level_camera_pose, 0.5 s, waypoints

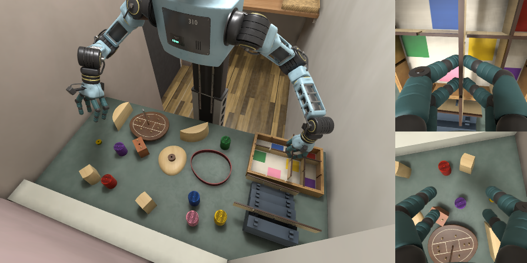R -442 595 508, -24 87 -44, -88 0 48, 63, tips 19 -40 131, 19 40 131, -19 40 131, -19 -40 131. L 417 810 432, -8 100 2, 94 8 -32, 0, tips 19 8 130, 19 -7 131, -19 -7 131, -19 8 131. Base. Camera 1769, -2 82 57, 100 3 0
R389649377476587456412500548063t500500500i500500500m500500500r500500500 L604703358492600502594508468000t500500500i500500500m500500500r500500500 B500500500

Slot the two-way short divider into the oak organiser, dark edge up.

R389649377476587456412500548064 L605707358491600502594509468000t500476485i500537469m500537470r500462470
